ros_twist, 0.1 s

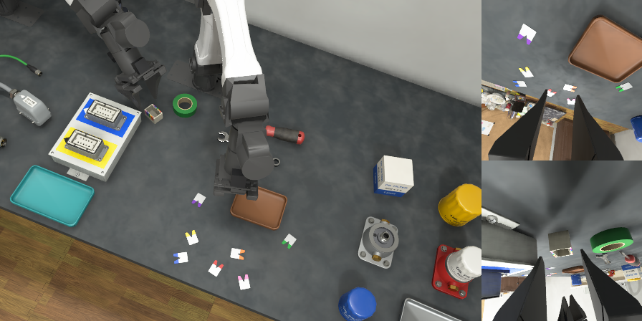R 206 200 42, 27 61 -74, -92 40 0, 46. L 370 488 108, 39 9 -91, -28 96 -2, 35. Camera 770 551 998, -46 -7 -88, -35 93 11

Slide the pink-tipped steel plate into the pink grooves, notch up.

right_twist: {linear: {x: -0.001, y: -0.004, z: -0.058}, angular: {x: 0.19, y: -0.07, z: 0.00}}
right_gripper: {position: 0.042}
left_twist: {linear: {x: 0.166, y: 0.114, z: -0.031}, angular: {x: 0.27, y: -0.42, z: 0.34}}
left_gripper: {position: 0.035}
